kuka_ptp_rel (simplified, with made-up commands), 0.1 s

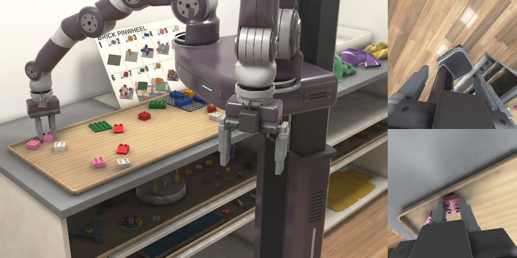R joints 43 82 28 24 0 45 45, 435 -542 28, 1 0 -100, -100 -3 -1, 31. L joints 49 0 29 140 1 10 -5, 188 336 280, 1 1 -100, 71 -71 0, 94. Torso joints 839. Base. Camera 657 1106 742, -38 -83 -40, -91 42 -1

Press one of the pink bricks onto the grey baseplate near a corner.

R: PTP_REL {A1 0.05, A2 -2.02, A3 1.20, A4 1.02, A5 0.01, A6 -0.17, A7 -0.05}
R: GRIP(20.6)
L: PTP_REL {A1 0.05, A2 0.01, A3 0.01, A4 -0.01, A5 0.03, A6 -0.02, A7 -0.08}
